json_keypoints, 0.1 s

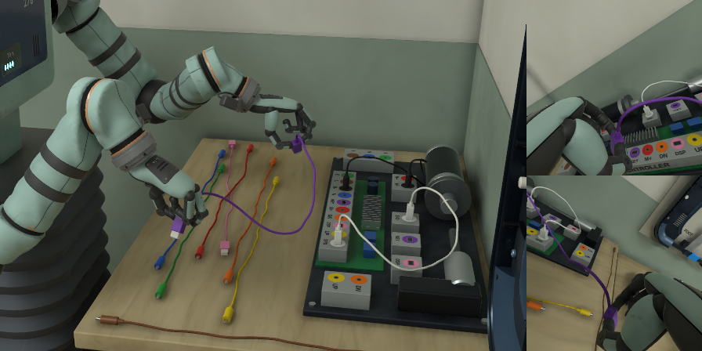R 388 -183 994, 2 21 -98, 94 -33 -5, 5, tips 15 26 90, 15 50 92, 5 38 53. L 519 121 1005, 39 -12 -91, -85 -43 -30, 5, tips 15 -26 91, 15 -50 92, 6 -37 53. Base. Camera 651 -1099 1484, -14 90 -40, 99 16 1
{"right": {"points": [385.9, -209.0, 1111.4, 376.1, -179.2, 994.9, 400.1, -187.4, 993.5], "thumb": [15.1, 26.0, 90.5], "index": [15.2, 50.1, 92.0], "middle": [5.4, 37.9, 52.9]}, "left": {"points": [471.9, 136.0, 1114.2, 508.0, 115.8, 1000.8, 529.3, 126.7, 1008.4], "thumb": [15.0, -26.0, 90.7], "index": [15.2, -50.0, 92.2], "middle": [5.7, -37.4, 52.7]}, "base": [0.0, 0.0, 0.000]}

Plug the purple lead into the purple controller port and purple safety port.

{"right": {"points": [400.0, -200.7, 1103.3, 394.0, -163.9, 988.9, 413.2, -169.5, 987.8], "thumb": [16.9, 44.5, 80.0], "index": [19.1, 33.0, 80.4], "middle": [5.4, 38.0, 52.9]}, "left": {"points": [475.8, 143.1, 1111.6, 522.1, 121.3, 1002.6, 537.4, 132.6, 1008.7], "thumb": [16.8, -44.6, 80.2], "index": [19.0, -32.0, 80.2], "middle": [5.7, -37.4, 52.6]}, "base": [0.1, -0.1, -0.001]}
